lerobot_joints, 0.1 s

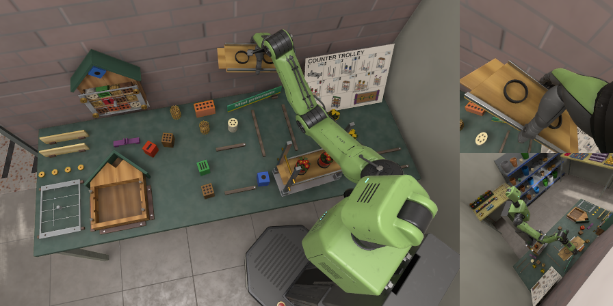R joints 55 22 86 -104 29, 653 -361 458, 11 5 -99, 76 -65 5, 96, tips 18 -17 121, 21 111 121, 4 109 125, -12 109 122. Torso joints 815. Base. Camera 207 272 1381, 26 -28 -92, -74 -67 -1
{"j1.pos": 54.7, "j2.pos": 21.8, "j3.pos": 86.4, "j4.pos": -104.3, "j5.pos": 29.0, "grip.pos": 100, "thumb_x.pos": 18.4, "thumb_y.pos": -16.7, "thumb_z.pos": 121.3, "index_x.pos": 20.6, "index_y.pos": 110.7, "index_z.pos": 121.2, "middle_x.pos": 4.2, "middle_y.pos": 109.4, "middle_z.pos": 124.5, "ring_x.pos": -12.1, "ring_y.pos": 109.3, "ring_z.pos": 121.5, "t1.pos": 815.4, "forward.pos": 0.0, "left.pos": 0.0, "turn_left.pos": 0.0}

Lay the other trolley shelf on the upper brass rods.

{"j1.pos": 55.4, "j2.pos": 21.9, "j3.pos": 87.2, "j4.pos": -105.7, "j5.pos": 29.3, "grip.pos": 100, "thumb_x.pos": 15.4, "thumb_y.pos": 17.6, "thumb_z.pos": 124.6, "index_x.pos": 20.4, "index_y.pos": 84.5, "index_z.pos": 126.7, "middle_x.pos": 4.7, "middle_y.pos": 91.1, "middle_z.pos": 125.9, "ring_x.pos": -11.8, "ring_y.pos": 101.2, "ring_z.pos": 123.8, "t1.pos": 815.5, "forward.pos": 0.0, "left.pos": 0.0, "turn_left.pos": 0.0}
